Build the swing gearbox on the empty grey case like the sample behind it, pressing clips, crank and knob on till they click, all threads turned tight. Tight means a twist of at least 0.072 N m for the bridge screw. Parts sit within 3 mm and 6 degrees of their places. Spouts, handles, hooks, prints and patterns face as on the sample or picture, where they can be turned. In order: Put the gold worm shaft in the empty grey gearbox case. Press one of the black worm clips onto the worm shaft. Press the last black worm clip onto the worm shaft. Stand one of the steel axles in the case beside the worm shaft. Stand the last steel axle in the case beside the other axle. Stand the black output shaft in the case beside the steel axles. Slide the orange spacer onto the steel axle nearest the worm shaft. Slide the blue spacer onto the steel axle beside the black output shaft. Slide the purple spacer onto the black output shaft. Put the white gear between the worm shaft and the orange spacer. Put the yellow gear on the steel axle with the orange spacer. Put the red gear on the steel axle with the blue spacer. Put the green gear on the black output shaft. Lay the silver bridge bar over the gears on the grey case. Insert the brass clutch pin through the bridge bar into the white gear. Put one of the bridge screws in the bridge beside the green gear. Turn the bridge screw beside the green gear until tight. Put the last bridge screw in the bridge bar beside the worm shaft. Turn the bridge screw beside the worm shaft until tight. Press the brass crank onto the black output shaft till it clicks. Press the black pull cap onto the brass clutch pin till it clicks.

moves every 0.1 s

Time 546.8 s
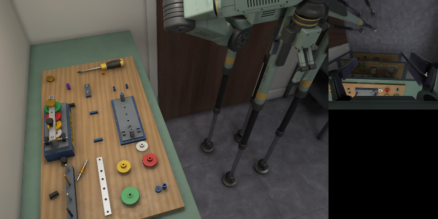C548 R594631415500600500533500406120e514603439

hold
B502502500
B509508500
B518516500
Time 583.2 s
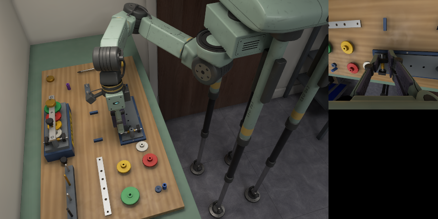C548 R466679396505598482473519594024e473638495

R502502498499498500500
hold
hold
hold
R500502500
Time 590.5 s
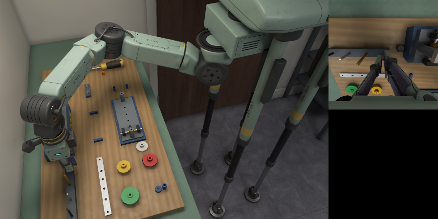C548 R432680358500600499471501596005e457629445

hold
R499499500
R500493500
R500487500
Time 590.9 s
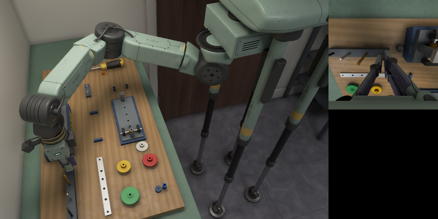C548 R431679358500600499471501596004e457629444

R500482500e501495498
R501482501
R504488505
R508496511
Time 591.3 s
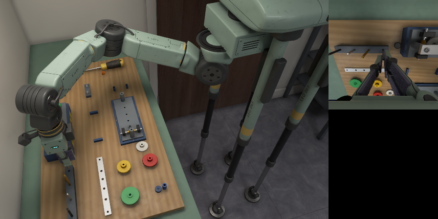C548 R432672359500600499471501596004e458626445

R517499521
R525500532
R533499542
R537500547
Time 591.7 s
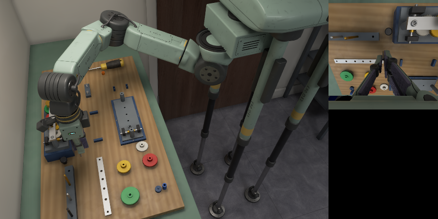C548 R442672371499600499471501596004e460625460

R539500549
R540500549
R540500549e521506549
R539501549
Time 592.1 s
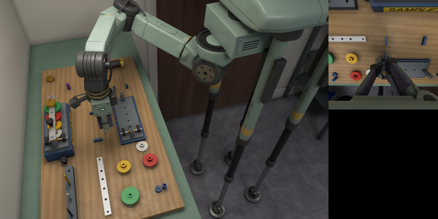C548 R458672392499600499471501596004e468625482

R535503544
R530506538
R521508527
R513510517
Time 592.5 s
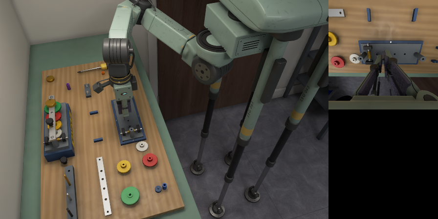C548 R470674407499600499471501596004e478629498

R506507507
hold
hold
hold
hold
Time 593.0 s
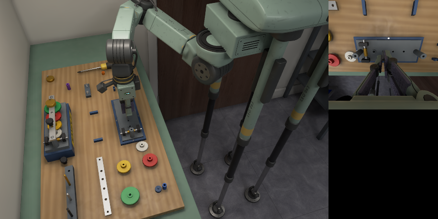C548 R472676410500600499471501596004e479630499

R501501500
R501502500
R500503500
R500505500
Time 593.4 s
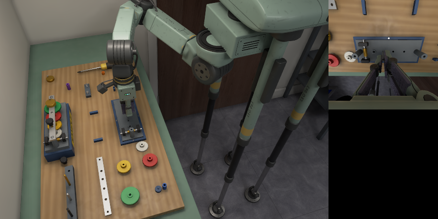C548 R472677410500600499471501596004e479630499

R500506500
R500506500
R500506500
R500505500
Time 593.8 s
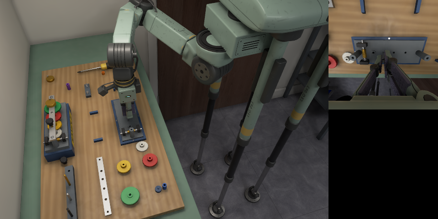C548 R472679410500600500471501596004e478631500

R500503500
hold
hold
R500500500500500500510
R500500500500500500507
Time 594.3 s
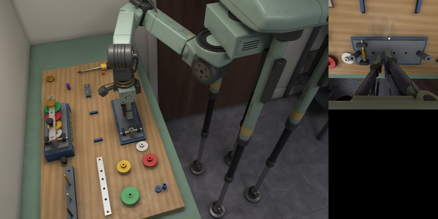C548 R472680410500600499471501596005e478631500

hold
hold
hold
R500495500
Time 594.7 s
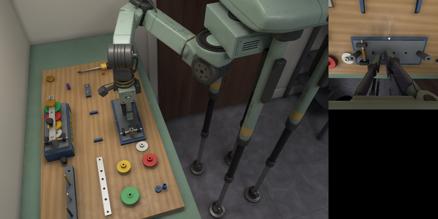C548 R472680410500600499471501596013e478631500

R500488500
R499476499
R498465497500500500505
R495458489
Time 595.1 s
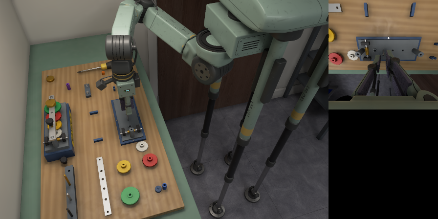C548 R472671409500600499472501596014e479627498

R490455478
R484463465501499500500
R478473453e477479450
R474484444e475485444
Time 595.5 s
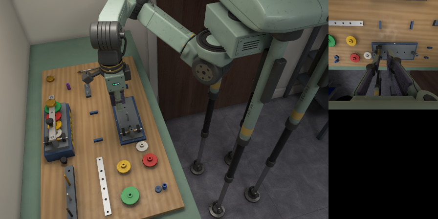C548 R466655396500600500471500596018e473616483

R472494440e477490442
R472500440e481494442
R472501440e484498442
R472503440
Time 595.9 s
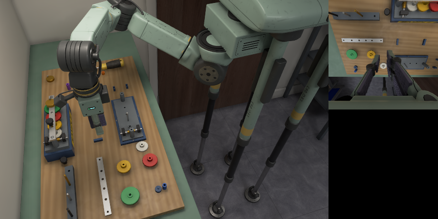C548 R455653371501600501471500596018e464613458

R473507441
R473517442
R473527443
R477535451
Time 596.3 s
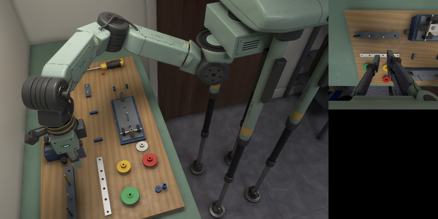C548 R444659347501600501471500596018e462617433

R483536463
R489531476
R494522488
R497512496
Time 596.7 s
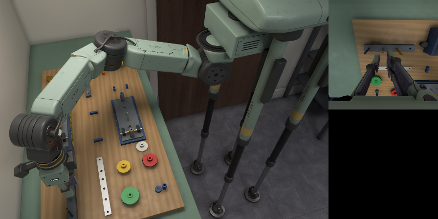C548 R439671335501600500471500596018e461623422

hold
hold
hold
R500503500
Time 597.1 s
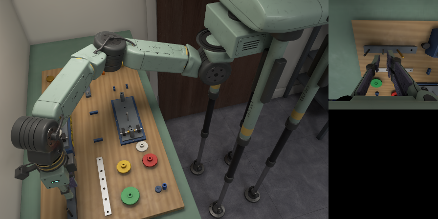C548 R439672335500600500471500596018e461624422

R500507500
R499514500
R499517500500501500500
R500515500
